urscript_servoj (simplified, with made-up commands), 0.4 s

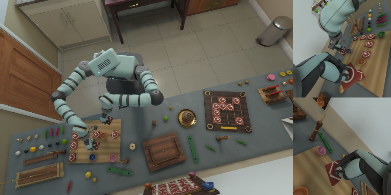R joints 116 46 -80 79 98 -76 71, 683 -46 169, 1 1 -100, 96 26 1, 6, tips 13 31 105, 20 50 105, 6 49 105. L joints 133 61 -80 117 112 -90 99, 504 33 248, 0 0 -100, -96 30 0, 5, tips 12 -28 105, 21 -45 106, 5 -46 105. Torso joints 110. Base. Camera 639 394 1182, -33 -11 -94, -15 99 -7
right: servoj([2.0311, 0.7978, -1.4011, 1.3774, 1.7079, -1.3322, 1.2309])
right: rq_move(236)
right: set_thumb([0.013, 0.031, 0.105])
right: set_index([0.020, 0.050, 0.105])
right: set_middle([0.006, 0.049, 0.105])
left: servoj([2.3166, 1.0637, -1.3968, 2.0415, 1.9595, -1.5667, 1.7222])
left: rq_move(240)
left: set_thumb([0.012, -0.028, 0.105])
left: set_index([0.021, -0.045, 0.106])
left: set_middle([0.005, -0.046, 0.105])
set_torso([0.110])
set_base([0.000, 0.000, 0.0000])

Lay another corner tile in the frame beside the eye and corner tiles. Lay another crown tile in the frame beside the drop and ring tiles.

right: servoj([2.0341, 0.7928, -1.4026, 1.3755, 1.7079, -1.3354, 1.2346])
right: rq_move(255)
right: set_thumb([0.014, 0.040, 0.102])
right: set_index([0.019, 0.045, 0.103])
right: set_middle([0.006, 0.045, 0.103])
left: servoj([2.3139, 1.0727, -1.3932, 2.0478, 1.9591, -1.5617, 1.7209])
left: rq_move(255)
left: set_thumb([0.016, -0.038, 0.102])
left: set_index([0.019, -0.039, 0.104])
left: set_middle([0.005, -0.044, 0.104])
set_base([0.000, 0.063, 0.0935])
